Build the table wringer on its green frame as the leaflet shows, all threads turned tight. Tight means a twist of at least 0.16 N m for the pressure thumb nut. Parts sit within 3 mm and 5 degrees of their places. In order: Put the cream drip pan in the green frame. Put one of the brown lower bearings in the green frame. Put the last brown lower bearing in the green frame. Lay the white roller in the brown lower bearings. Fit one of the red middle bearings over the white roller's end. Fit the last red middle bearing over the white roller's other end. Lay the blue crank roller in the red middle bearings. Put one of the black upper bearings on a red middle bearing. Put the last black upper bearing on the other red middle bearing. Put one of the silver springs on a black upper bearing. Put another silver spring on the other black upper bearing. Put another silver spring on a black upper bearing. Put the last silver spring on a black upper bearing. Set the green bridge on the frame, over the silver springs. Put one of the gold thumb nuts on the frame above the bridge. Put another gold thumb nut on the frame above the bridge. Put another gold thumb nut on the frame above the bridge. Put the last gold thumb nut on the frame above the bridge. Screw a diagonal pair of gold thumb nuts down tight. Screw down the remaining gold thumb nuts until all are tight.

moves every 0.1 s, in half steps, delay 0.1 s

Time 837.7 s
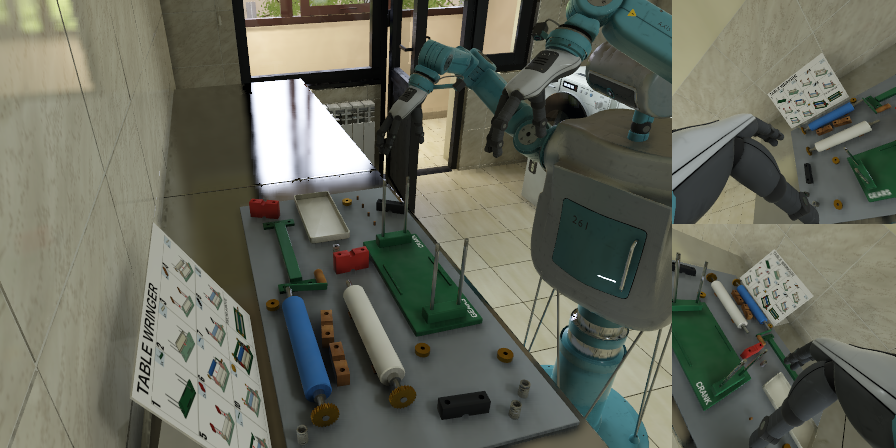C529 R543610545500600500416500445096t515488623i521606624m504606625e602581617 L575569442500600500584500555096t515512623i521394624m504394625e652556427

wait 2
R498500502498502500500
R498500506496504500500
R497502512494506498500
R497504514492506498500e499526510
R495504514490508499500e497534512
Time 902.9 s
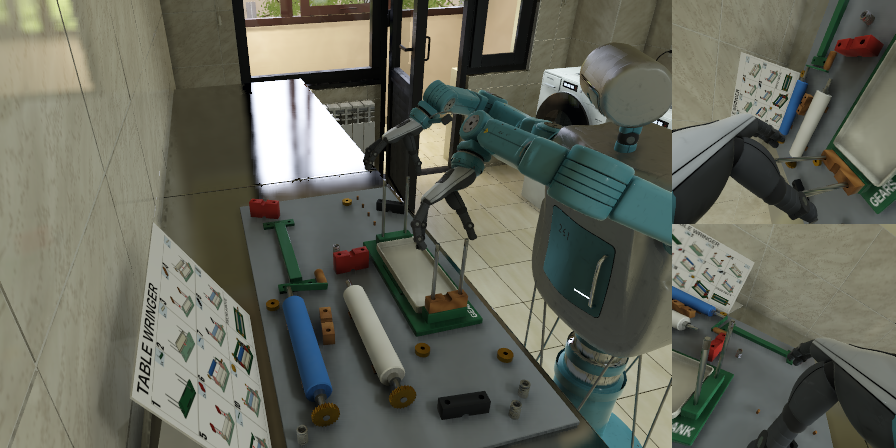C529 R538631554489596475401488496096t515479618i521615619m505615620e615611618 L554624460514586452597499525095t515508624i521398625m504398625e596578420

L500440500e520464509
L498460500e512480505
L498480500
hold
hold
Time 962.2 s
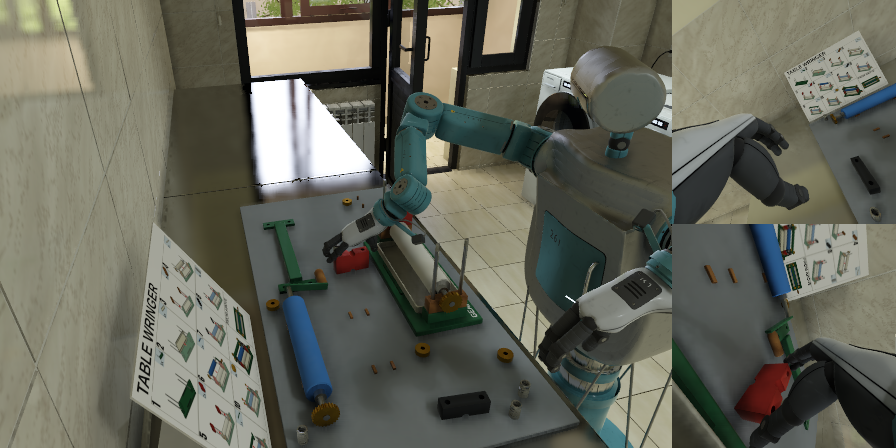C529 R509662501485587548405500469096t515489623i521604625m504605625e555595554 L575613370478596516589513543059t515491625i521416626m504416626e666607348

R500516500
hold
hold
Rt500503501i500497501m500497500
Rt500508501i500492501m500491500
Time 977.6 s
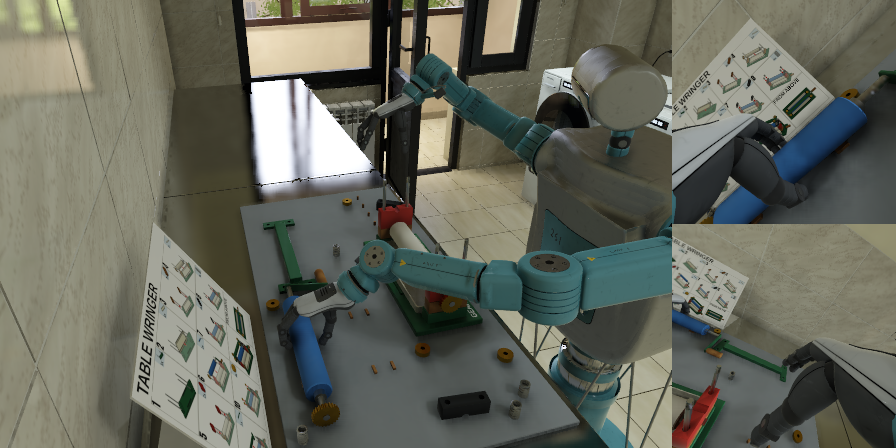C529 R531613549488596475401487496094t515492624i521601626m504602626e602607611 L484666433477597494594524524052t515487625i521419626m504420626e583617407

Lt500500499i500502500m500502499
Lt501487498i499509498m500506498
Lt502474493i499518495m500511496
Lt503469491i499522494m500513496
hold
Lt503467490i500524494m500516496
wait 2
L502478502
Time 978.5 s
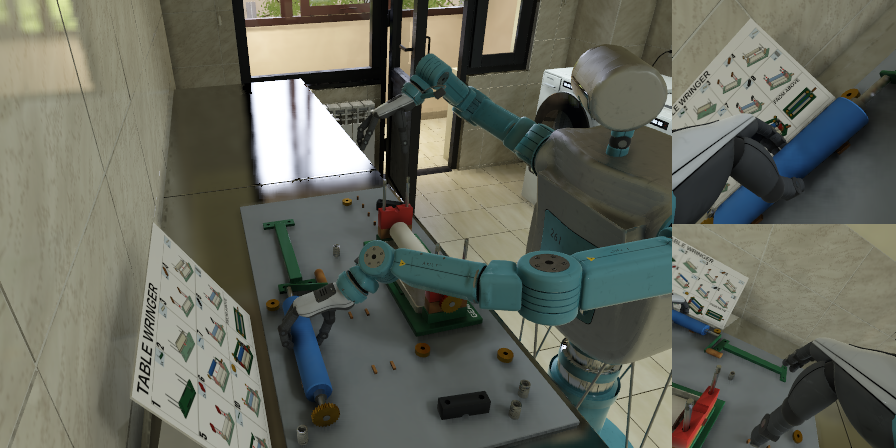C529 R531613549488596475401487496094t515492624i521601626m504602626e602607611 L484666433476597494594524524041t515480624i522424625m504424625e583617407

L502452502
L502416506
L505392512t503465488m501513496e500438500
R502500502 L509380526e499436510
L512384537e497444522
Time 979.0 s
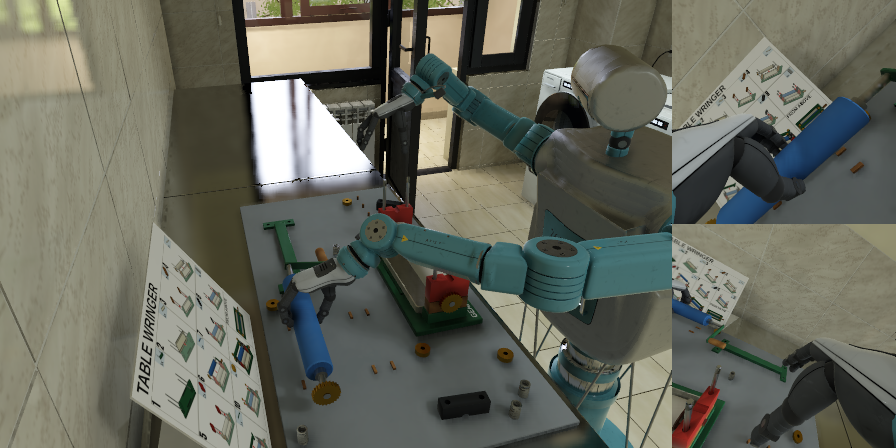C529 R531613549488596475401487496094t515492624i521601626m504602626e602607610 L484653434477597494594524524041t515482625i522426625m504425626e583609406

L519396553500500498500e500446534
L525410565e500452540
L538422574e502458534
L550434576e505460524
L564440571500500498500e511456513
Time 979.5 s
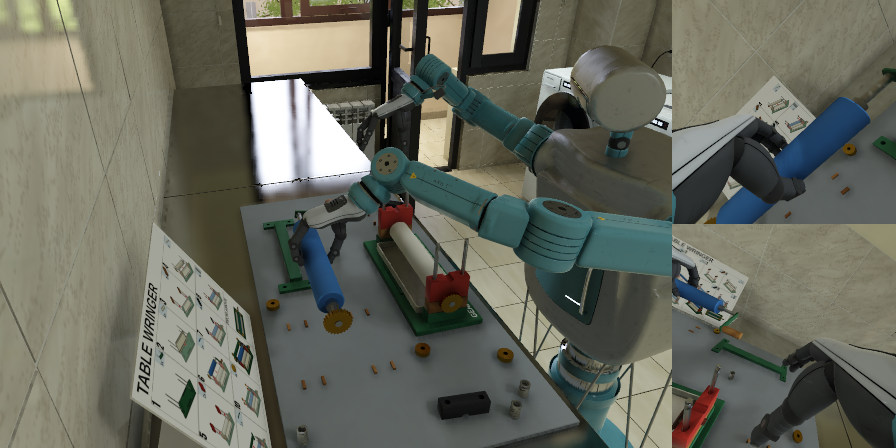C529 R531613549488596475401487497094t515492624i521601626m504602626e602607611 L491627451478597494594523524041t515482624i522426625m505425626e583597413

L574446570e512458509
L579452566e510462507
L583456562e512462507
L585458558500500498500e514464507
L587460558e513462517
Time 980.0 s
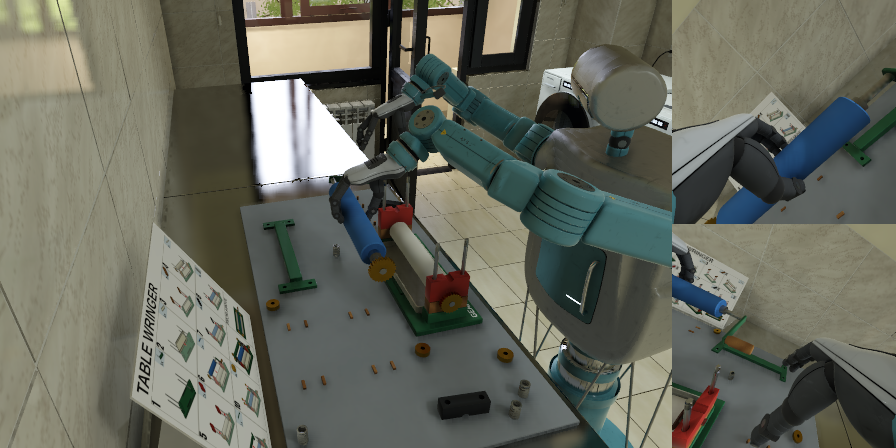C529 R531613549488596475401487496094t515492624i521601626m504602626e602607611 L511615468478597494594523524041t515482624i522426625m505425626e585586416

L589462558e521450521
L591462559502500498500e525444527
L593468557e530442531
L589474556e536440534
L579490548500500498500e534448534
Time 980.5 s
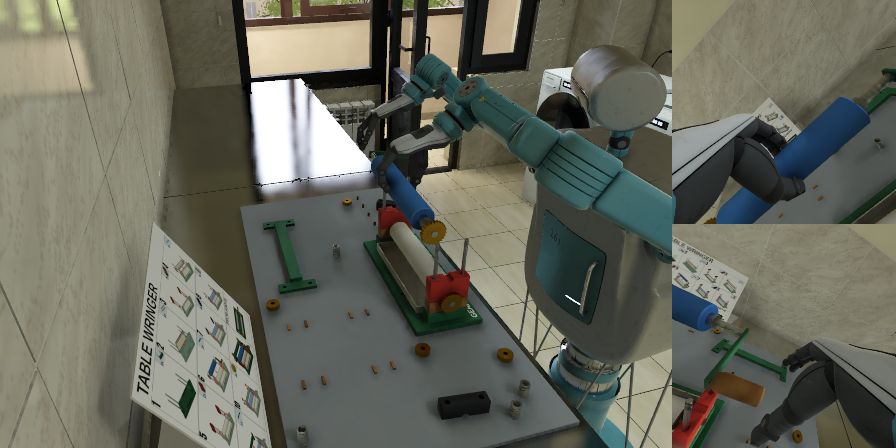C529 R531613549488596475401487496094t515492624i521601626m504602626e602607611 L535607484479598495595522524041t515482624i522426625m505425626e591574421

L564508539e519472529
Rt502500500 L539522526e505494518
L519528511e496506508
L504516502
L502502500500500498500
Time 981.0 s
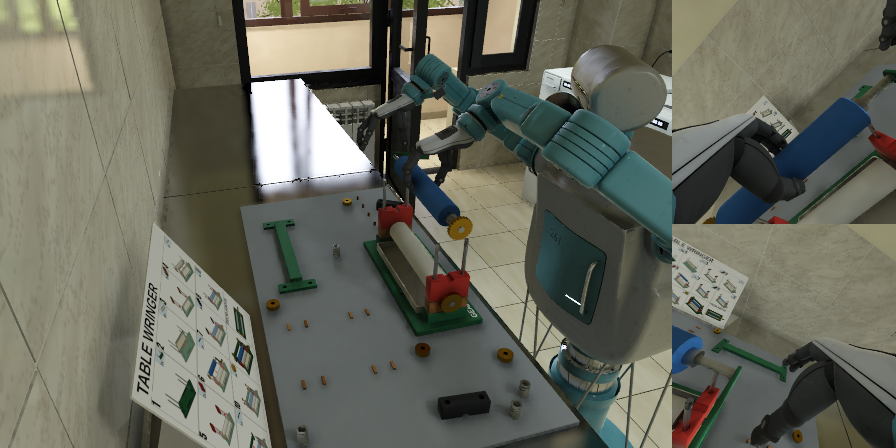C529 R531613549488596475401487496094t515492624i521601626m504602626e602607611 L547612491479598495595521524041t515482624i522426625m505425626e595568427

hold
hold
hold
hold
hold
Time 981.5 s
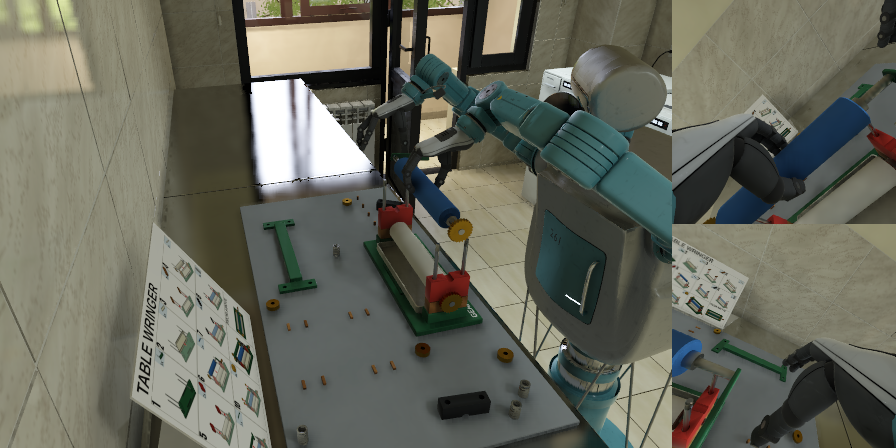C529 R531613549488596475401487496094t515492624i521601626m504602626e602607611 L547613491480598495595521524041t515482624i522426625m505425626e595568427

L498502498498498500500
L494514496496496498500
L496538498
L498556500
L502566500
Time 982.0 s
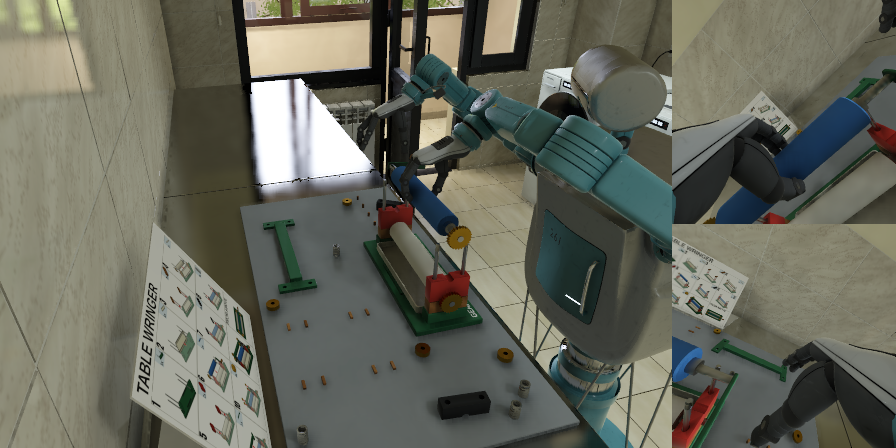C529 R531613549488596475401487496094t515492624i521601626m504602626e602607611 L546619491481598493595520525041t515482624i522426625m505425626e593570428

L502562500e476542501
L502548500e478540501
L502532500e488524503
L502512500
hold
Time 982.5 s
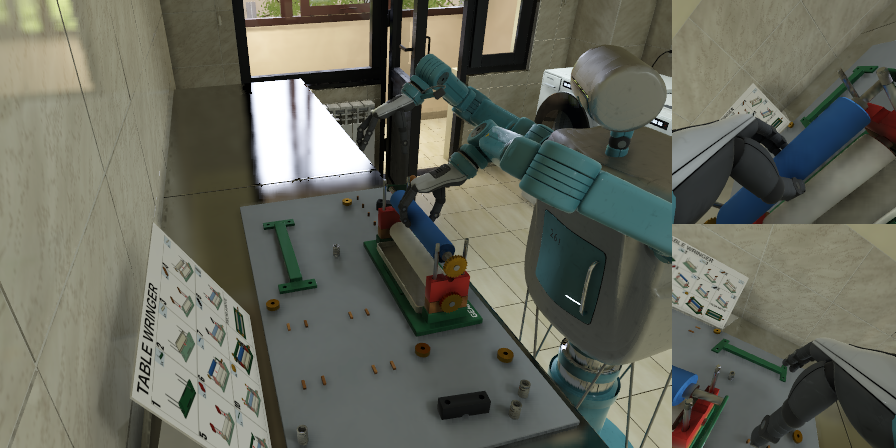C529 R531613549488596475401487497094t515492624i521601626m504602626e602607611 L546634490481598492595520525041t515482624i522426625m505425626e588579428

hold
hold
hold
hold
hold
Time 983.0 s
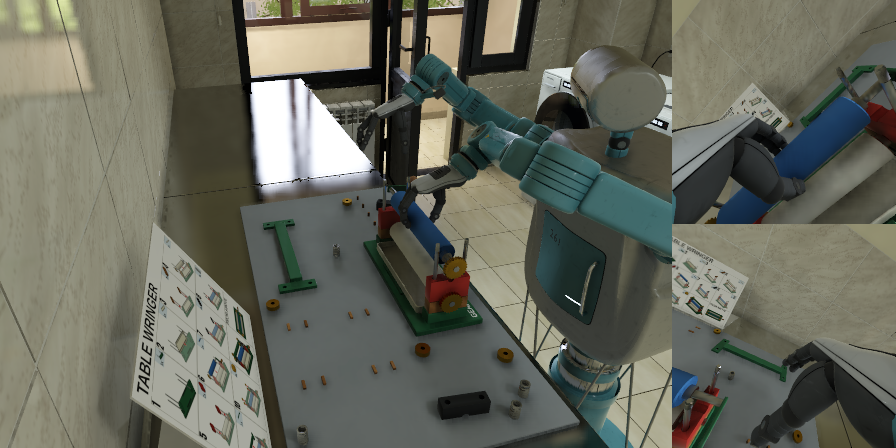C529 R531613549488596475401487496094t515492624i521601626m504602626e602607610 L546634491481598493595520525041t515482624i522426625m505425626e588580428

L502496500
L500500500498500500500t504464488i498522494
L500504502
L502506502e494512504
L502506502e492518498
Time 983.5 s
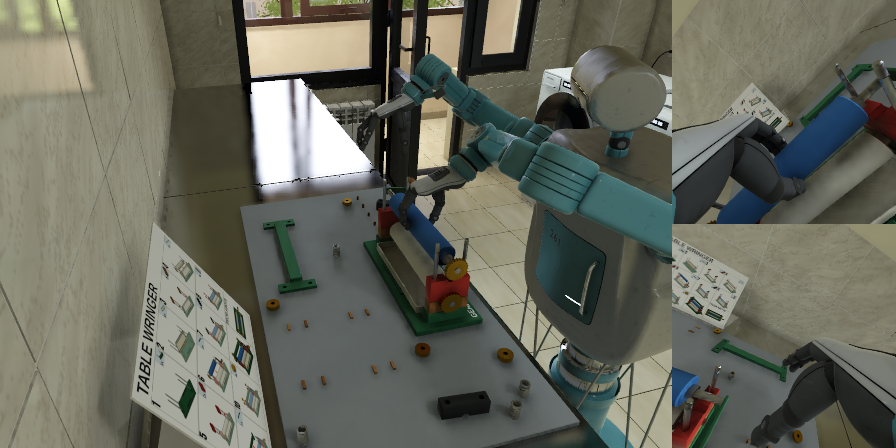C529 R531613549488596475401487496094t515492624i521601626m504602626e602607610 L546635491481598492595521525041t516482624i521426625m505425626e588580429

L502506500
L502506500
L502504500
L502504502e494514502
L500506500e492520500
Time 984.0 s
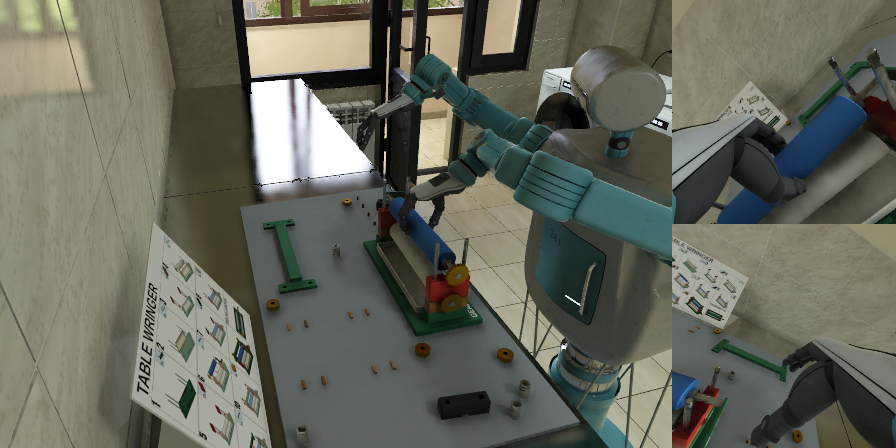C529 R531613549488596475401487496094t515492624i521601626m504602626e602607610 L546638491481598492595521525041t517482624i521426625m505425626e586584429

L500506500
L502506500
L502504500
L502506500t502464488i500522494e494514500
L502506500e494520498
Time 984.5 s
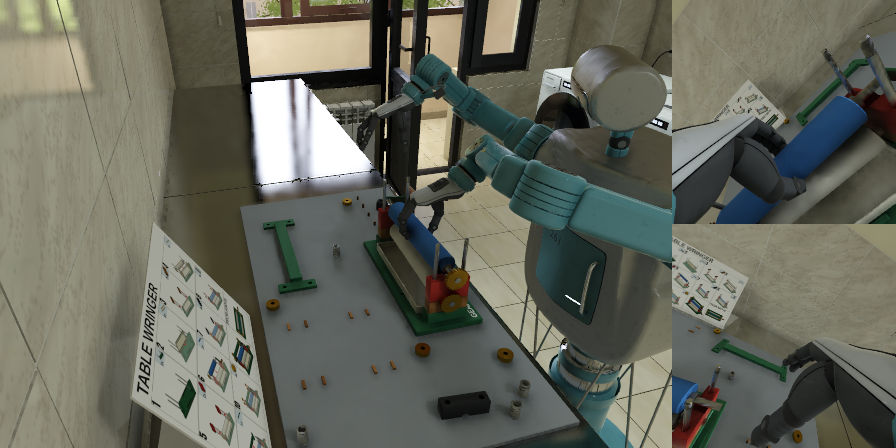C529 R531613549488596475401487497094t515492624i521601626m504602626e602607611 L546641491481598492595521525041t516482624i521426625m505425626e585587429

L502508500
L502512500
hold
L500494500t501465489
hold
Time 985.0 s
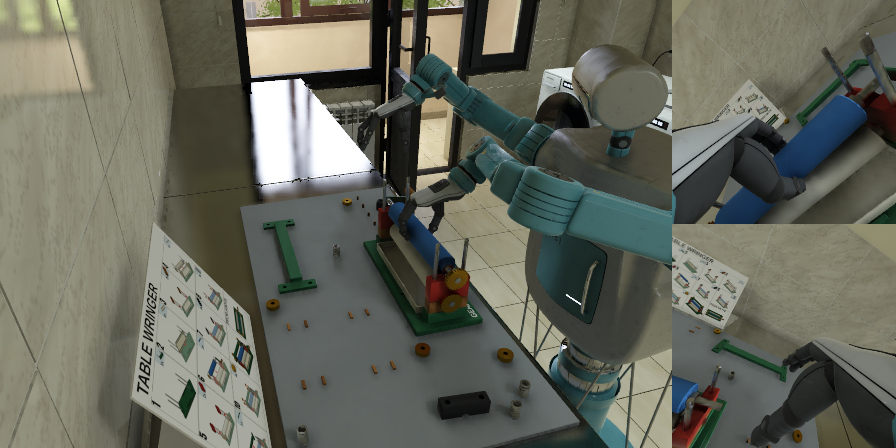C529 R531613549488596475401487496094t515492624i521601626m504602626e602607611 L546642491480598492594521525041t516481624i521425625m505425625e584590428

R500498500
hold
hold
hold
L502484500
L502474500
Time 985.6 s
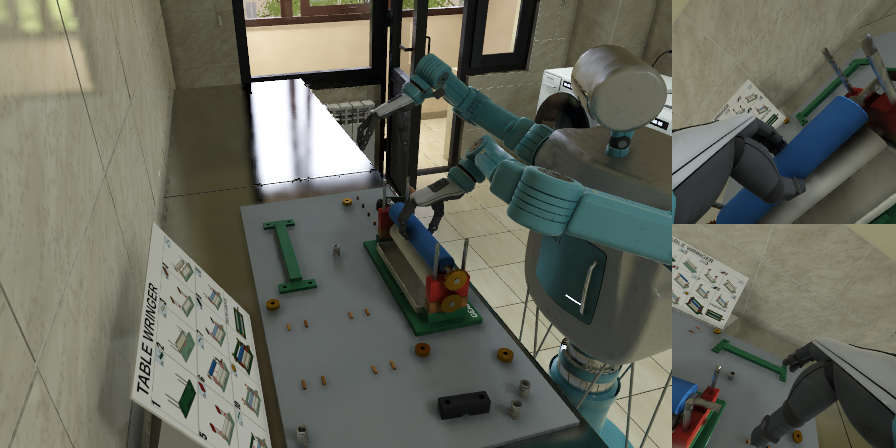C529 R531613549488596475401487497094t515492624i521601626m504602626e602607611 L546641491481598492595521525041t516482624i521425625m505425625e584590428

L500474500
hold
hold
hold
hold
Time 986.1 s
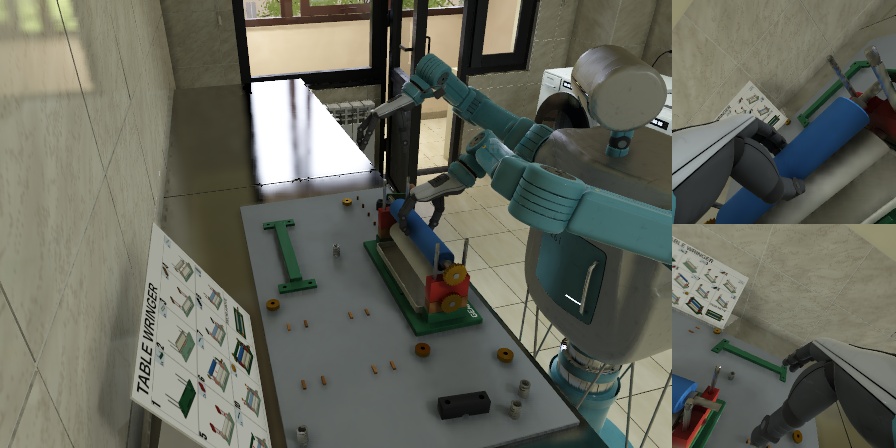C529 R531613549488596475401487496094t515492624i521601626m504602626e602607611 L546639491481598492595521525041t515482624i521425625m505425626e584589428

hold
hold
L502494500
L504496500
L504498502
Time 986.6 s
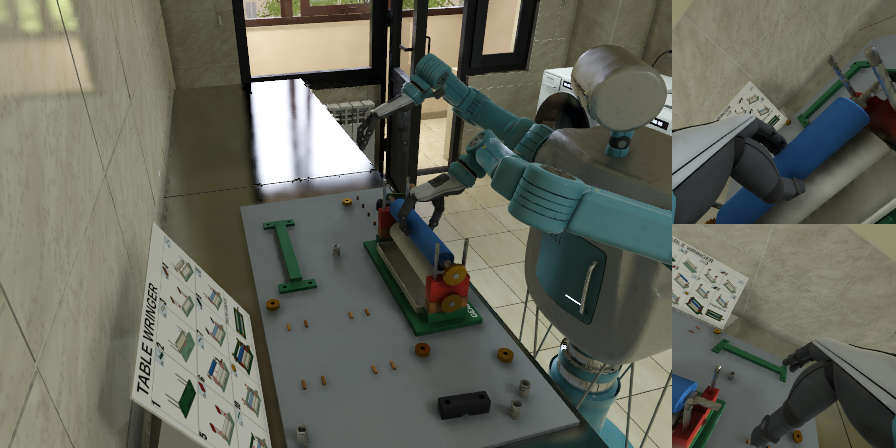C529 R531613549488596475401487496094t515492624i521601626m504602626e602607611 L546639491481598492595521525041t515482624i521425625m505425626e584589428

L502502502
L500506500
L502506500
L502506500
L502506500
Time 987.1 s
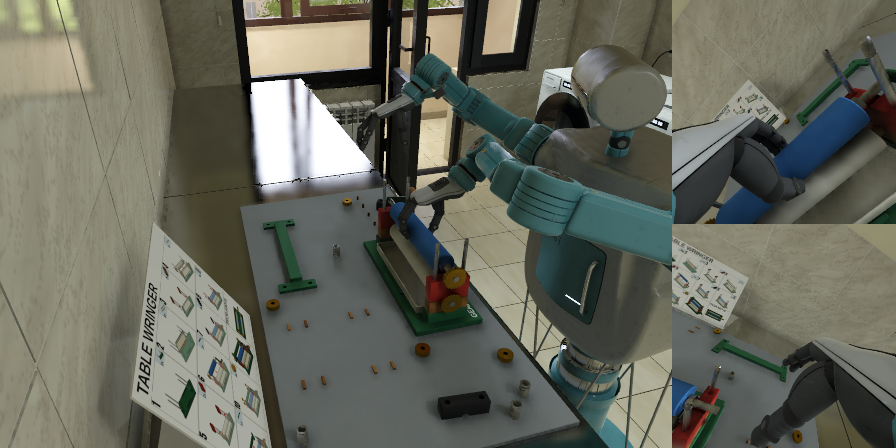C529 R531613549488596475401487496094t515492624i521601626m504602626e602607611 L546641491481598492595521525041t515482624i521425625m505425626e584590428

L502506500
L502504500
L502502500500502500500
hold
hold
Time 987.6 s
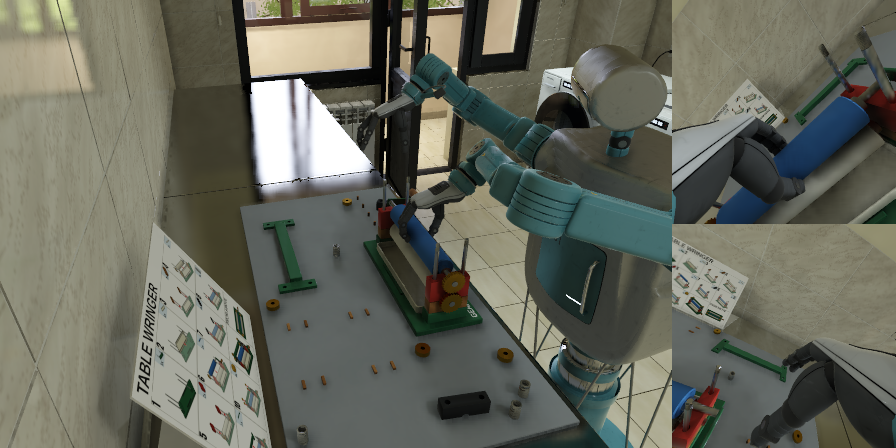C529 R531613549488596475401487496094t515492624i521601626m504602626e602607611 L546643491480598492595521524041t515482624i521425625m505425626e584591428

L500494500500500500500
hold
hold
hold
L502494500
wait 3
L500500500t502469491i499519495m500511497
Lt501487498i500508499m500505499
Lt500501500i500499500m500499500
Lt500501500i500499500m500499500
Lt500501500i500498500m500498500
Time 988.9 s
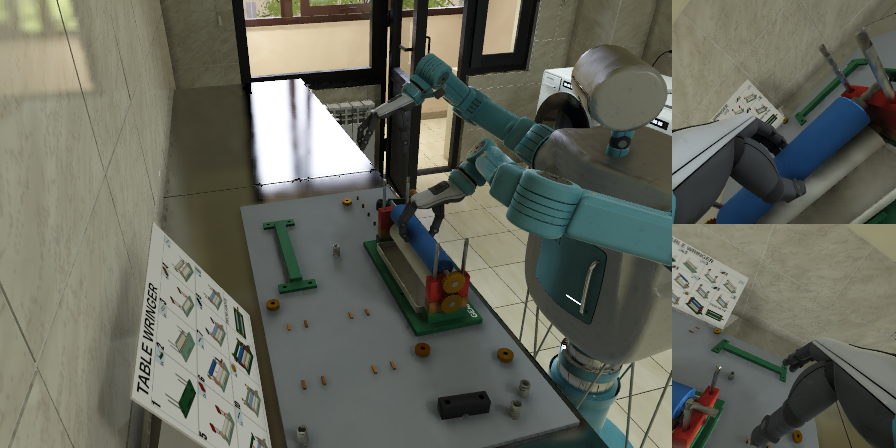C529 R531613549488596475401487496094t515492624i521601626m504602626e602607611 L546643491480598492595521524045t515484625i521424625m505424626e584591428

Lt500501500i500498500m500498500
Lt500504500i500496500m500496500
Lt500509499i500491500m500492500
Lt500507500i500494500m500494500
Lt500503500m500497500
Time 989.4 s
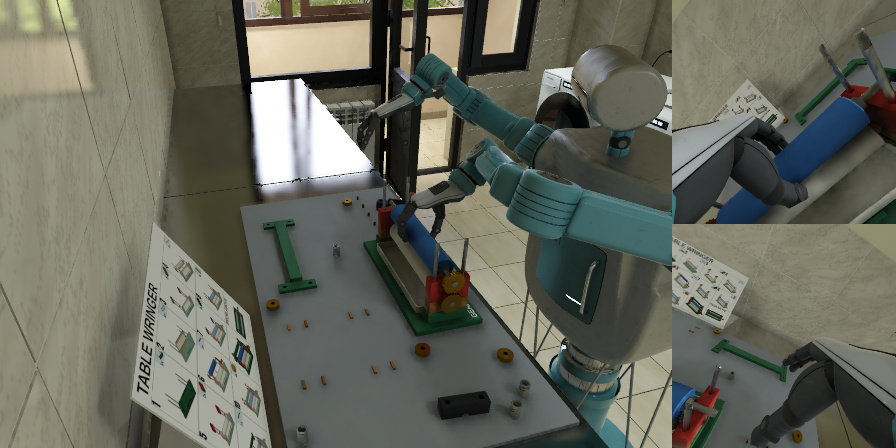C529 R531613549488596475401487496094t515492624i521601626m504602626e602607611 L546643491480598492595521524058t515490624i521417625m505417626e584591428

Lt500499500
hold
hold
R505518512t500497500i500503499m500503500 L504482502t500499500
R509538528498502500500 L508458504
R516560545492512496500 L510430505e518448505
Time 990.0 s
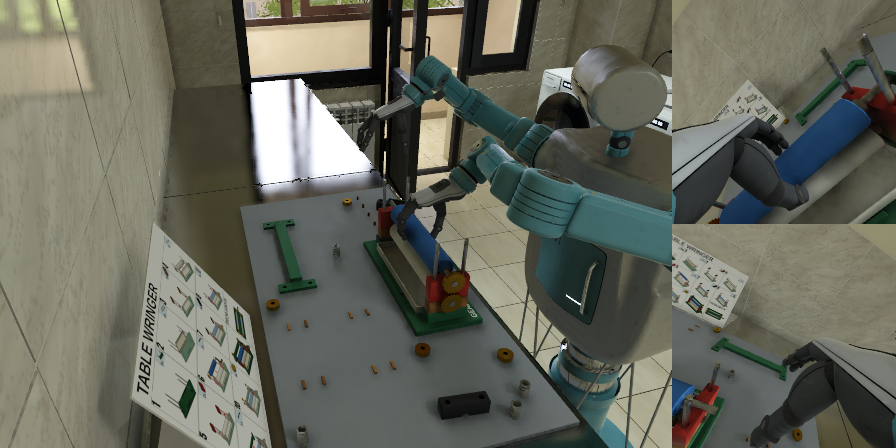C529 R531615550488596475401487497096t515490624i521602625m504603626e603608611 L547640491480598492595521524060t515491624i521416625m505416626e584590428

R521574555486520493500 L510410505e528428505
R523584561482524493500 L508396502502498500500e542410502
R523588563480524493500 L506398494504496500500e548412494
R523590563480524493500 L508414470506496500500e539434470
R523590561480526495500 L513438445506498500500e533450442
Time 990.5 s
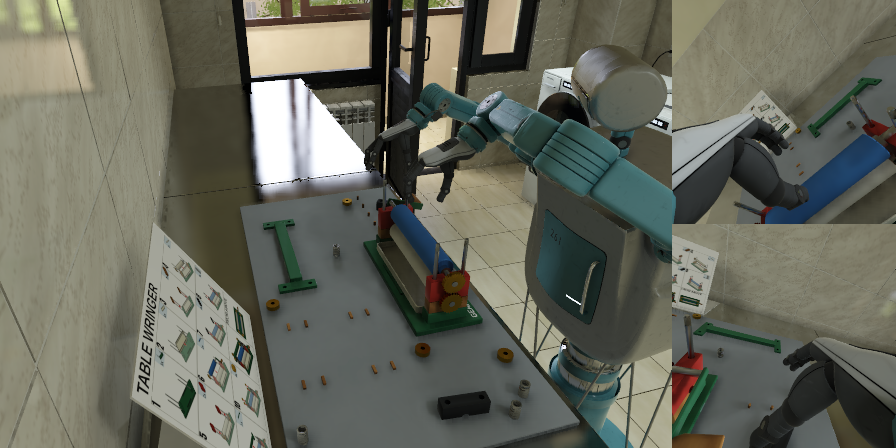C529 R537636565488592463402494517096t515489623i521603625m504604626e622621614 L549616491480598494594521526059t515490624i521416625m505416626e592572428

R519588551482524497500 L516468417506498500500e534460416
R516582541484522497500 L521492399506496500500e529478398
R509566526490514499500 L525508393506496500500e525498391
R505546512496506498500 L525518393506496500500e526512389
R502524504 L523522393506496500500e530522390
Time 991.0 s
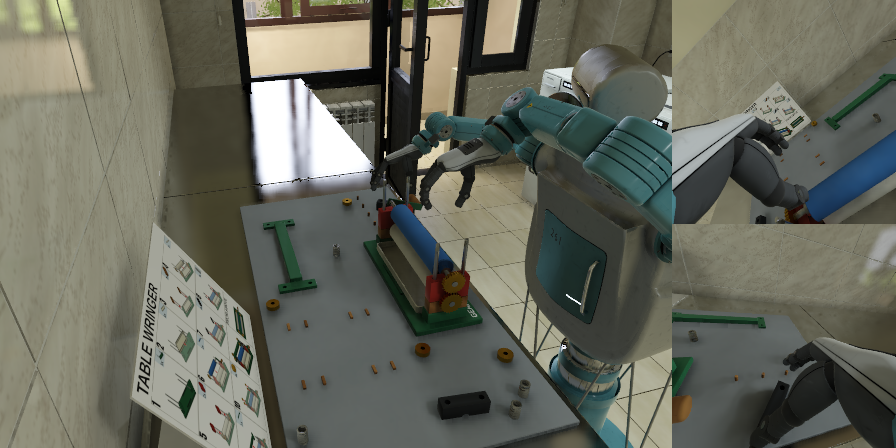C529 R541656576482586453406500534096t515489623i521603625m504604626e641630611 L554611467480598499593519530059t515490624i521416625m505416626e600564405

R500508502 L523522395506496498500e539526394
L525520395506496498500e547530397
L525520395506496500500e553540399
L523520395506496500500e559552401
L523522393504496500500
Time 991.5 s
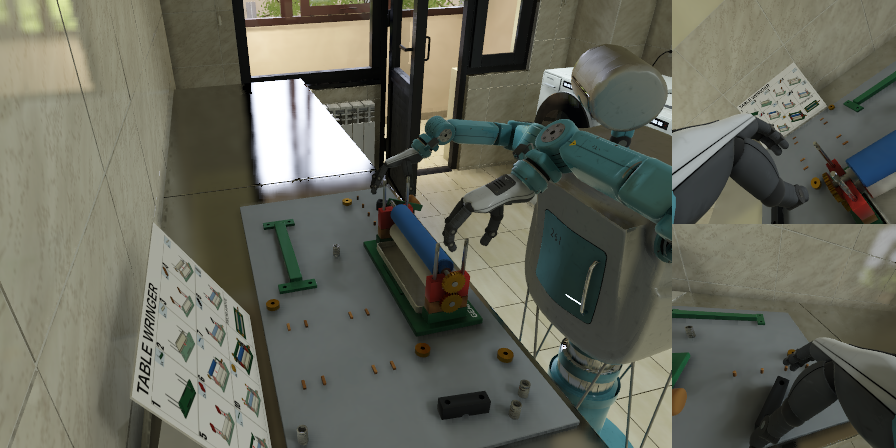C529 R541658576483586453406500534096t515489623i521603625m504604626e642631611 L560617439480598505592517534059t515490624i521416625m505416626e611572377

L523520393504494500500
L525520393506494500500
L525520395506496500500
L525522395506496500500
L525522395506496502500
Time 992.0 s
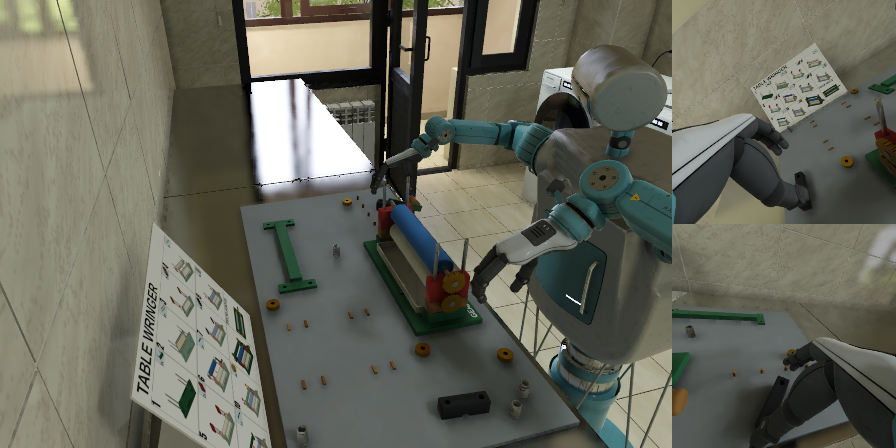C529 R541658576483587453406500534096t515489623i521603625m504604626e642631611 L567622411479597510591516538059t515490624i521416625m505416626e634589354

L525520393506496502500
L525520393506496500500
L523520395506496500500
L523520401506496500500
L521518409504496502500
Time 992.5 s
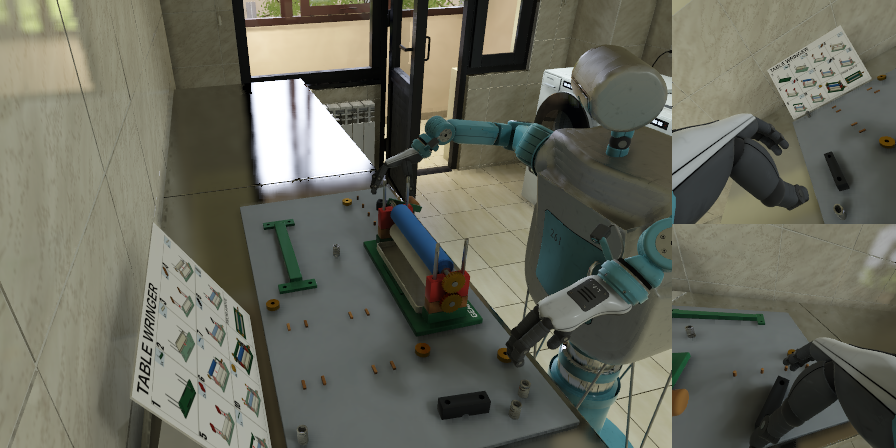C529 R541658576483587453406500534096t515489623i521603625m504604626e642631611 L573628383478596515590513542059t515490624i521416625m505416626e662606347

L517514431
L510510453
L503504476
hold
hold
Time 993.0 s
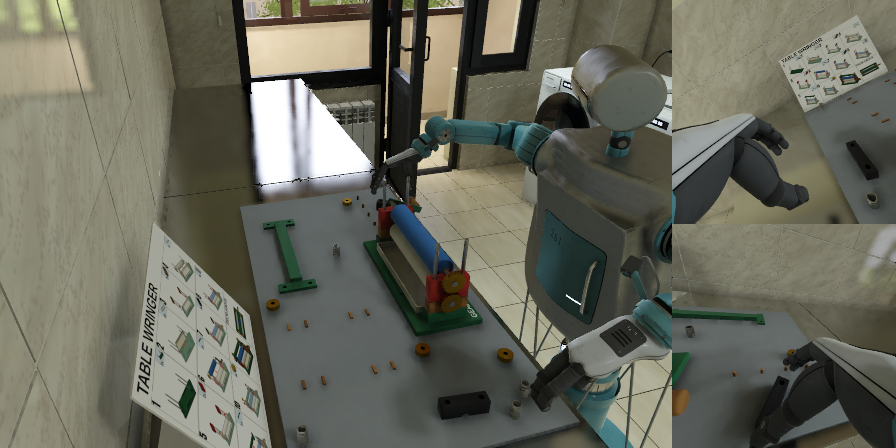C529 R541658576483587453406500534096t515489623i521603625m504604626e642631611 L576631369477596516589514543059t515490624i521416625m505416626e674612349

hold
R500520498
R500538498e504510496
R500544500
R498536502500498502500
R500522500
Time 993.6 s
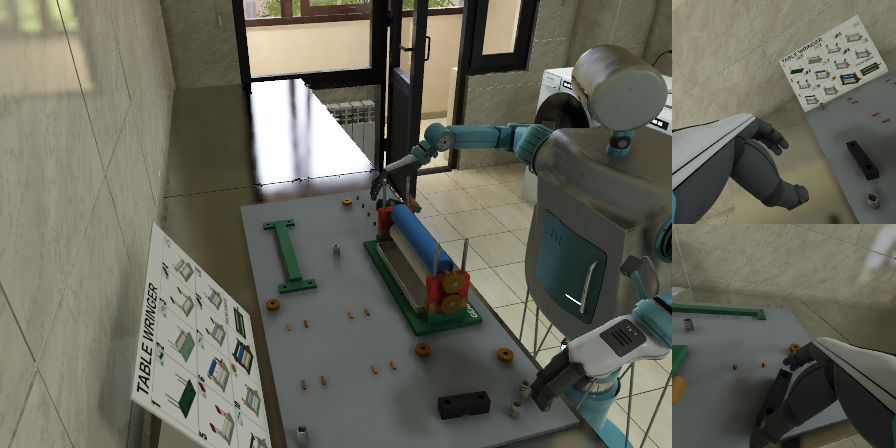C529 R541665576483587453406500534096t515489623i521603625m504604626e642632611 L576631369478596516589514544059t515490624i521416625m505416626e674611349

R500508500500500500500
hold
Rt500505501i500499500m500498500
Rt500511501i500493500m500493500
Rt500514501i500490500m500489500
Rt500511500i500502499m500489500
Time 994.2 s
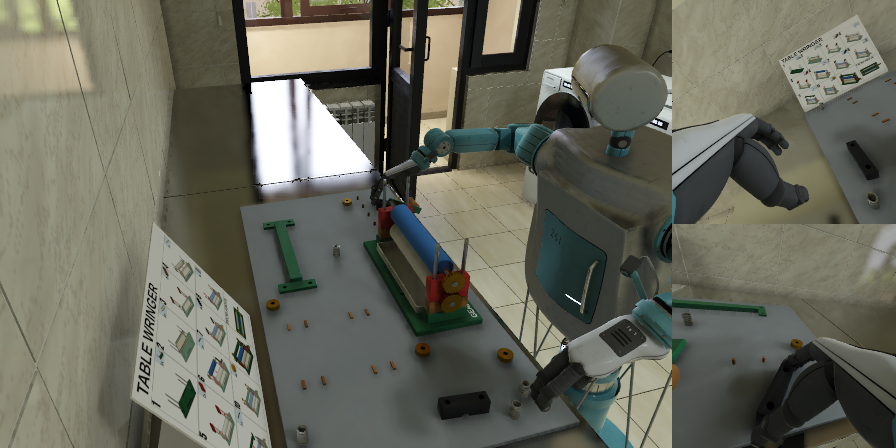C529 R541668576483586453406500534091t515495625i521600626m504602626e643632611 L576631369478596516589514544059t515490624i521416625m505416626e674611349

Rt500499500m500494500
Rt500510501i499492501m500498500
Rt501525500i499480502m500494500
Rt502537498i499475501m500490500
Ri500479501
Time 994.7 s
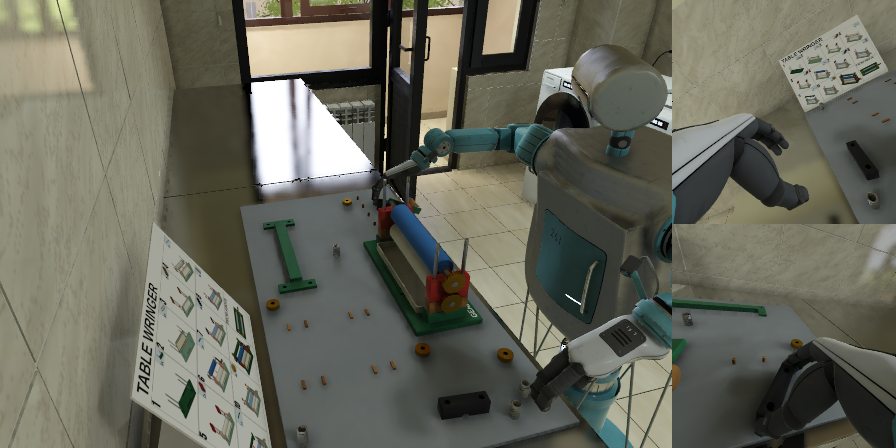C529 R541668576483587453406500534079t515501625i521595626m504596626e643632610 L576631369478596516589514544059t515490624i521416625m505416626e674611349

Rt502535496i500477500m501487499
hold
hold
Ri499478500
R500496500
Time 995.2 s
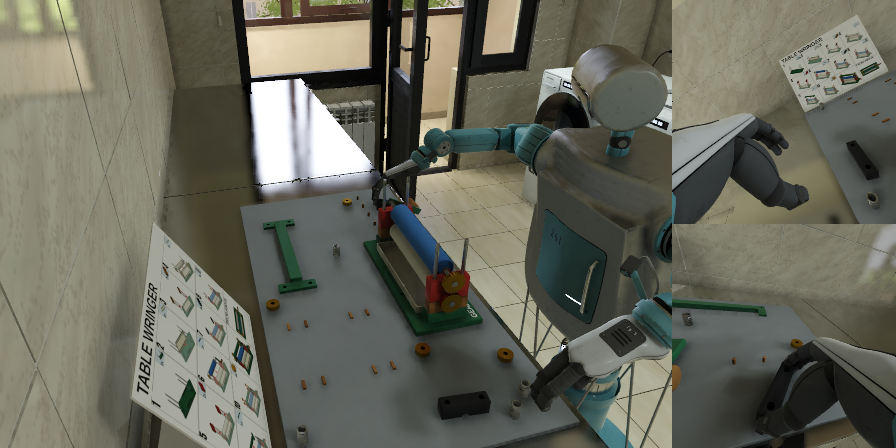C529 R541667576483587453406500534078t515502625i522594626m504595625e643632610 L576631369478596516589514544059t515490624i521416625m505416626e674611349

R500478500
R500458498500498500500
R498432494500488500500e484490507 L502500500
R497414488500480500500e468488508
R495406474500474500500e454482510
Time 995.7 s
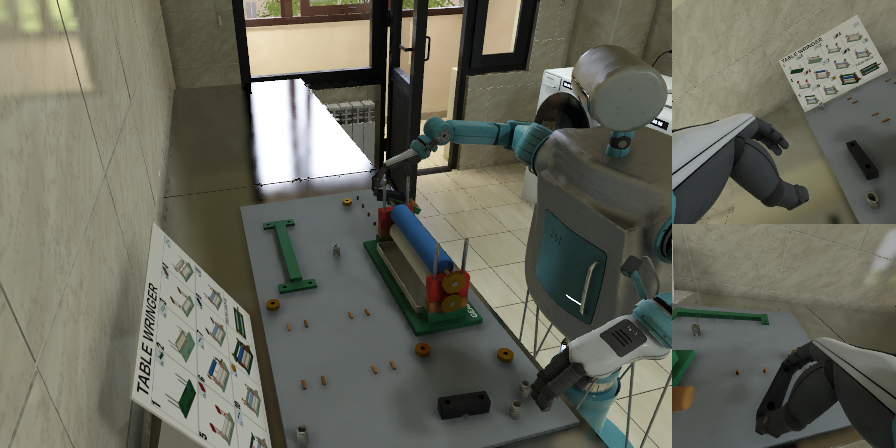C529 R541657575485586452404500529078t515502625i521595626m504595625e641631611 L576631369478596516589514544059t515490624i521416625m505416626e674612349

R494406458500472500500e442476511
R491414444500472500500
R491422432500472500500
R490430422500472500500
R488436417500472500500
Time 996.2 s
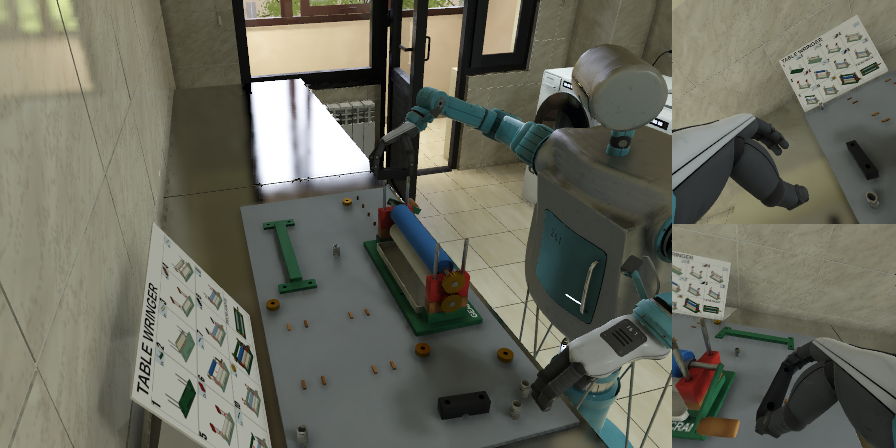C529 R539634561498587450400500504078t515502625i521595626m504595625e626624614 L576631369478596516589514544059t515490624i521416625m505416626e675611349

R488442413500472500500
R488444413498474500500
R490448418498476500500
R490454428500478500500
R493466444500486500500
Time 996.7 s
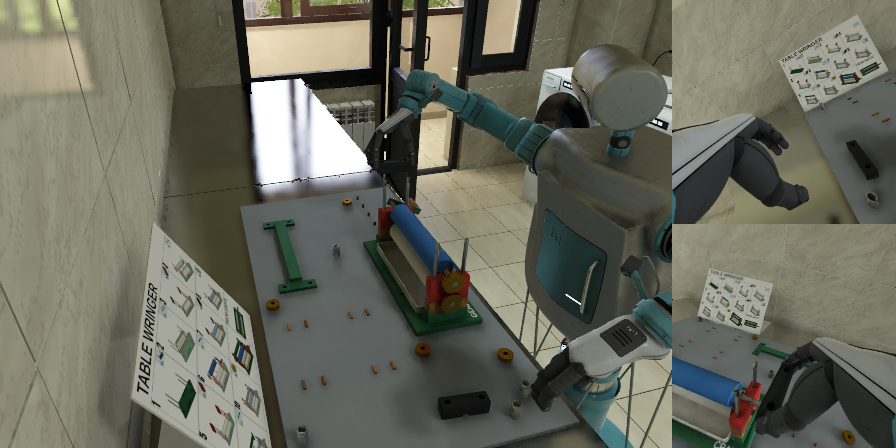C529 R537619539511587451402500479078t515502625i521595626m504595625e606611612 L576631369478596516589514544059t515490624i521416625m505416626e675611349

R496476462
R499488482
R500496494498500502500
hold
hold
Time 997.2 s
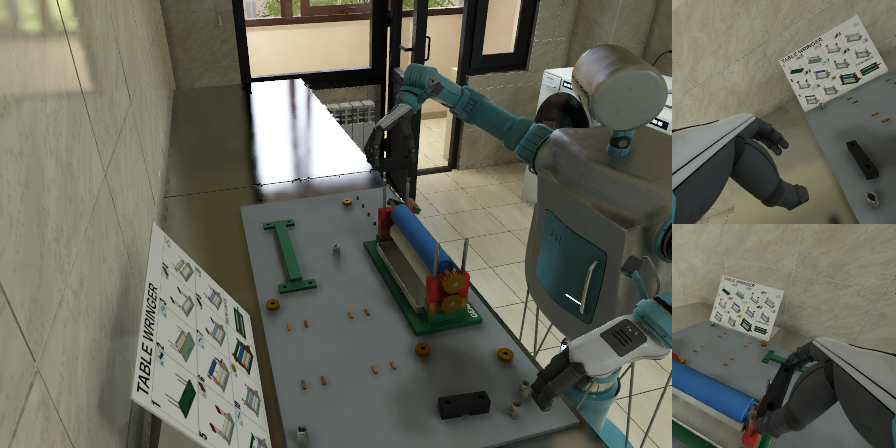C529 R536615532512587452403500475078t515502625i521595626m504595625e599606609 L576631369478596516589514544059t515490624i521416625m505416626e675611349

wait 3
R500500498
R502500494
R503500490
R503502490
R503502488
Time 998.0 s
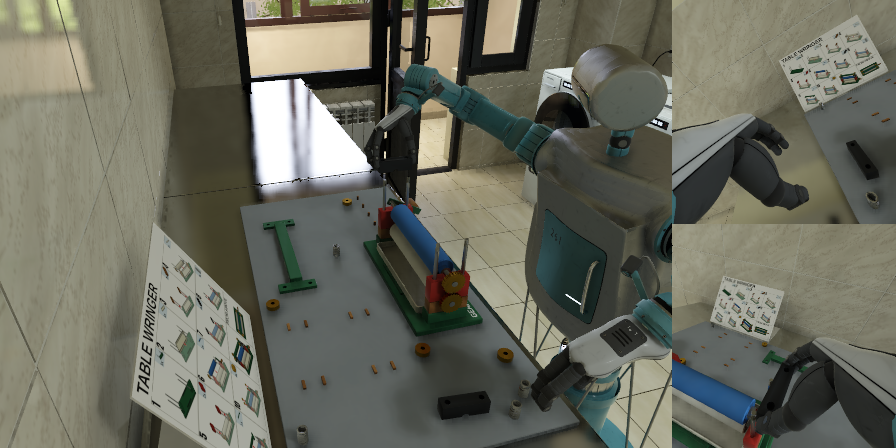C529 R536615531512587451403499475078t515502625i521595626m504595625e599605609 L576631369478596516589514544059t515490624i521416625m505416626e675611349

R503502488502500498500
R503502488
R501502490
R501500490
R503500490
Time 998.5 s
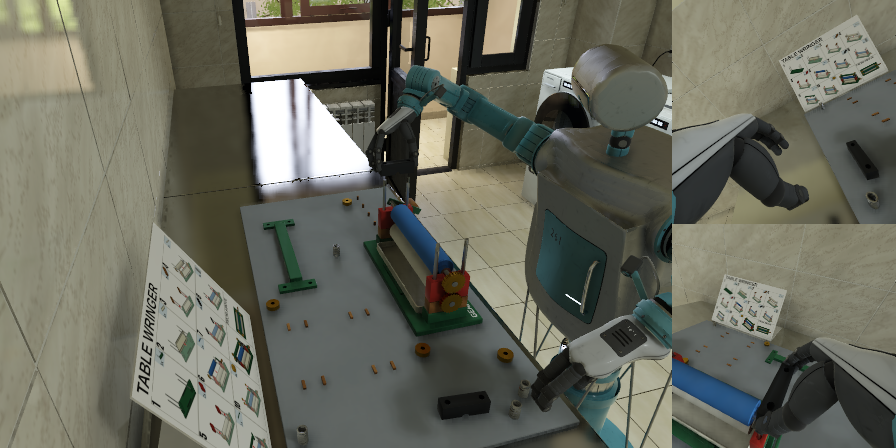C529 R537615528513587452403501475078t515502625i521595626m504595625e597605608 L576631369478596516589514544059t515490624i521416625m505416626e675611349

R503504490
R502508494
R500510498500498500500
R500510500
R500512500
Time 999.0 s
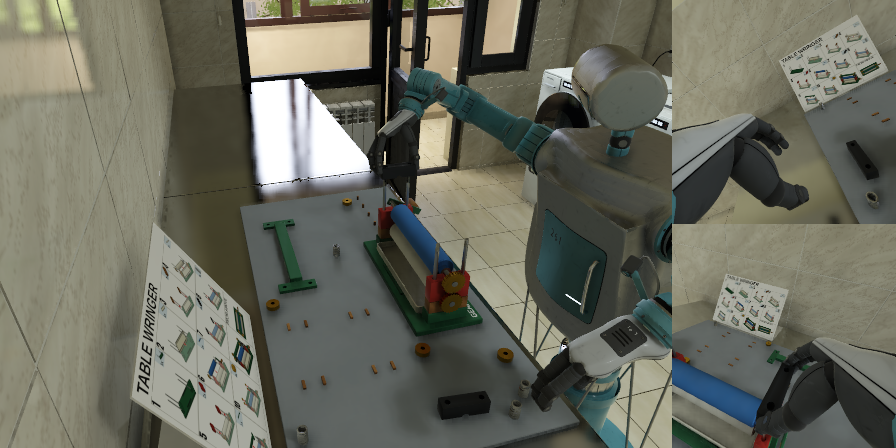C529 R538617526513587452403500475078t515502625i521595626m504595625e597604608 L576631369478596516589514544059t515490624i521416625m505416626e675611349

R500512500
R500512502
R500512502
R500512500
R500512500
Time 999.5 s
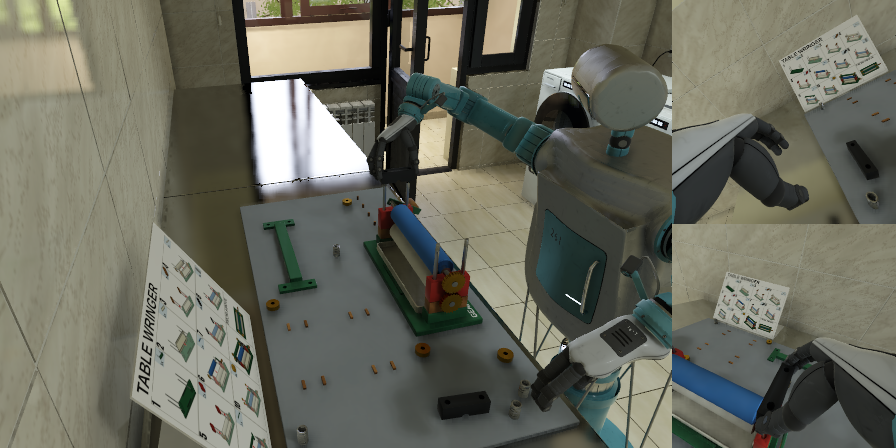C529 R538620526513587452403500474078t515502625i521595626m504595625e597606609 L576631369478596516589514544059t515490624i521416625m505416626e675611349

R500510500
R500510500
R500510500
R500510500
R500500500500500500500
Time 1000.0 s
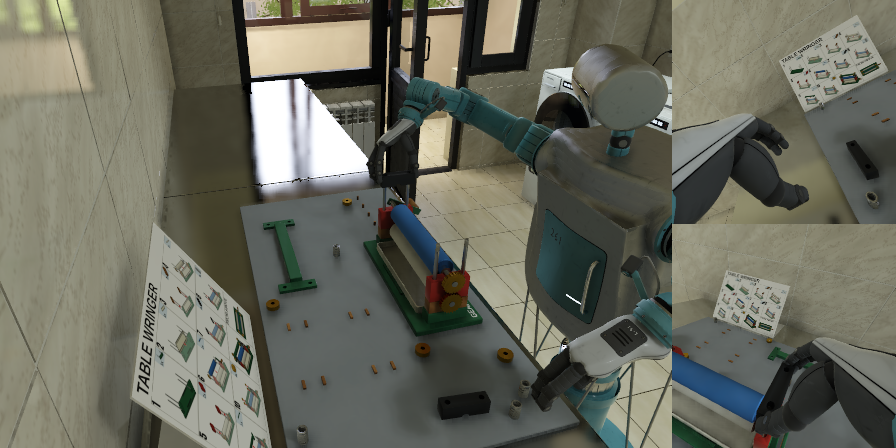C529 R538622526513587452403500475078t516502625i522595626m505595625e598606609 L576631369477596516589514544059t515490624i521416625m505416626e675611349

hold
hold
hold
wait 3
R500500498502500500500
hold
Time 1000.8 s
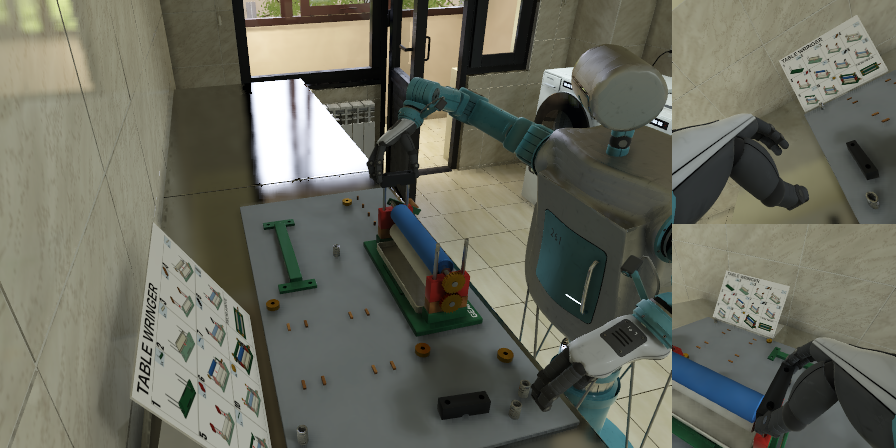C529 R538622526513587452403500475078t516502625i521595626m504595625e598606609 L576631369478596516589514544059t515490624i521416625m505416626e675611349

R500502498
R500508500
R500510500
hold
hold
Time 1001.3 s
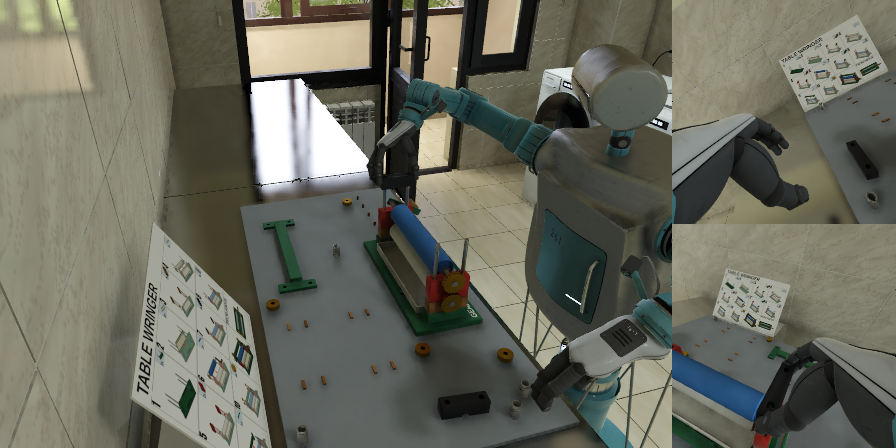C529 R538623526513587453403500475078t516502625i521595626m504595625e598606609 L576631369478596516589514544059t515490624i521416625m505416626e675611349

R500518500
R500538500
R500552500
R500556500
R500548500
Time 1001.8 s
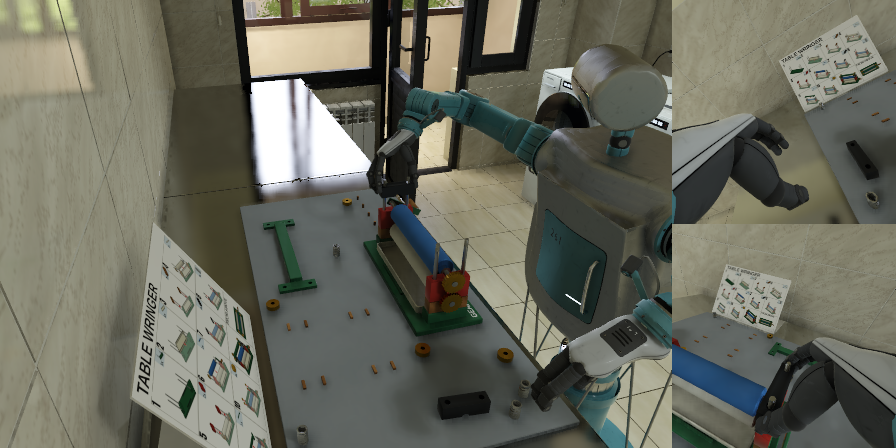C529 R538630526513587453403500474078t516502625i521595626m504595625e600608610 L576631369478596516589514544059t515490624i521416625m505416626e675611349

R502536500
R500518502
R500506502
hold
hold
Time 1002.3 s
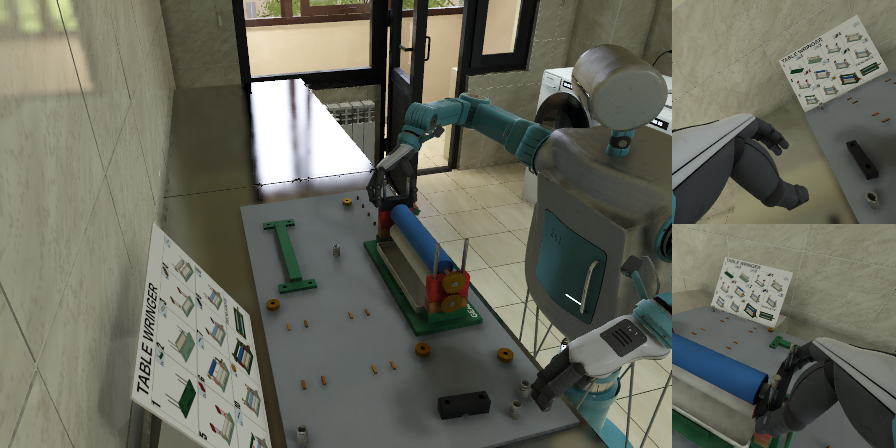C529 R538638526513587453403500475078t516502625i521595626m504595625e601610610 L576631369478596516589514544059t515490624i521416625m505416626e675611349

Rt500518500i500489501m500494500
Rt501500500i500499500m500499500
Rt500499500i500501500m500501500
Rt500499500i500502500m500501500
Rt500499500i500502500m500502500
Rt500498500i500502500m500503500
Rt500492500i500504500m500506500
